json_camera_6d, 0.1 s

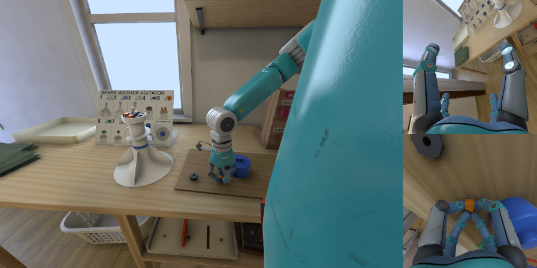R 77 154 471, 10 89 44, 97 -18 15, 15, tips 0 -18 122, 17 0 122, 0 11 119, -9 0 118. L -396 -20 -160, -29 8 95, 96 3 29, 126, tips 0 73 123, 73 0 123, 0 -73 123, -73 0 123. Base. Head -57 26. Camera 370, 0 -90 -43
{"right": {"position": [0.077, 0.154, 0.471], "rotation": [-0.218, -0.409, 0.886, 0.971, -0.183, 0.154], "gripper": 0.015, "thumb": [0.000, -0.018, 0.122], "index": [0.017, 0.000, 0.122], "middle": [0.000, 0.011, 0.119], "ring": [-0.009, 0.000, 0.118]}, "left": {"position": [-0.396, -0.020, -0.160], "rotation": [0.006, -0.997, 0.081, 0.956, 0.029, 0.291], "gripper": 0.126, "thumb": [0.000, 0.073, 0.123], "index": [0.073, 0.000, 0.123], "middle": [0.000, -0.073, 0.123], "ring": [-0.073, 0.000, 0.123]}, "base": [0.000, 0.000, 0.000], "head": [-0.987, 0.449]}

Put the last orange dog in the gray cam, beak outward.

{"right": {"position": [0.076, 0.152, 0.470], "rotation": [-0.218, -0.409, 0.886, 0.971, -0.183, 0.154], "gripper": 0.000, "thumb": [0.000, -0.006, 0.116], "index": [0.000, 0.000, 0.113], "middle": [0.000, 0.002, 0.114], "ring": [0.000, 0.000, 0.113]}, "left": {"position": [-0.396, -0.020, -0.160], "rotation": [0.006, -0.997, 0.081, 0.956, 0.029, 0.291], "gripper": 0.126, "thumb": [0.000, 0.073, 0.123], "index": [0.073, 0.000, 0.123], "middle": [0.000, -0.073, 0.123], "ring": [-0.073, 0.000, 0.123]}, "base": [0.000, 0.000, 0.000], "head": [-0.987, 0.449]}
